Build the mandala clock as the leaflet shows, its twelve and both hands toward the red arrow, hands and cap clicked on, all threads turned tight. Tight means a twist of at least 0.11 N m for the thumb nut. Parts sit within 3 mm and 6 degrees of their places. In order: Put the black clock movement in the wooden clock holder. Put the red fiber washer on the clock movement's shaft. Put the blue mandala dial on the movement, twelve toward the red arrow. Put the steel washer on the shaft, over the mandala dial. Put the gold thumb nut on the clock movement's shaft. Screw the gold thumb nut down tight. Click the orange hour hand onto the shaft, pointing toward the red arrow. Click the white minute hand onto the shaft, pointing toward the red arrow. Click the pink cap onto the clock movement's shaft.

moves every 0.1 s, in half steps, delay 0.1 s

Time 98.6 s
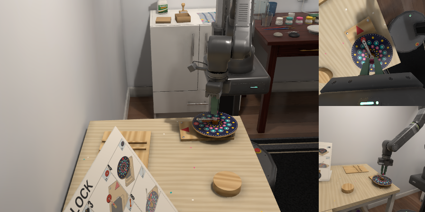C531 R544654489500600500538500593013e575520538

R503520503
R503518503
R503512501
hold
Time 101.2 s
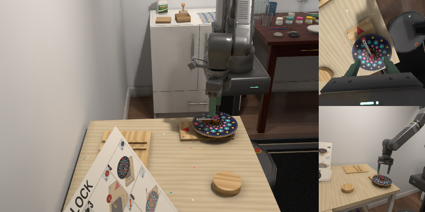C531 R544646489500600500538500593070e576517542

R503456501
R503478501
hold
hold
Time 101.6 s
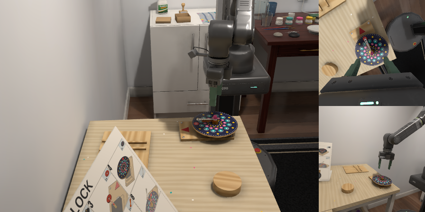C531 R544640489500600500538500593070e577515546

hold
hold
hold
hold
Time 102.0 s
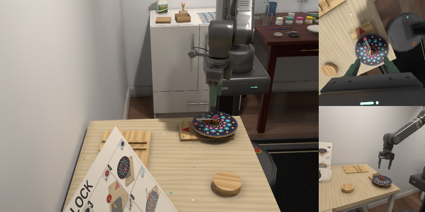C531 R544640489500600500538500593070e577515546

hold
hold
hold
hold
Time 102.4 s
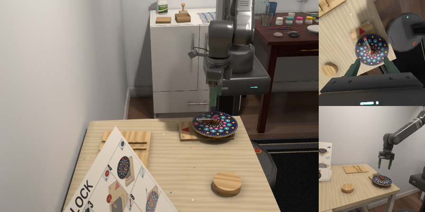C531 R544640489500600500538500593070e577515546

done
